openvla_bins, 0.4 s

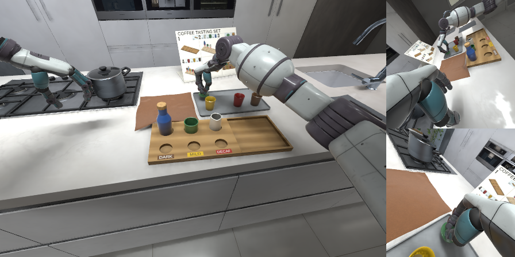R 52 -200 797, 1 74 67, -65 -50 57, 1, tips 22 44 152, 29 60 152, 5 70 155. L -425 -102 533, 0 74 67, -82 39 -43, 64, tips 22 -16 153, 30 -101 154, 6 -100 154. Base. Head 0 42. Camera 1359, 0 -74 -67

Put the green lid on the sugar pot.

114 138 63 128 125 126 0 127 128 128 128 129 129 128 127 127 128 128 128 128 128 128 137 128 128 128 128 128 128 128 128 128 128 128 128 128 128
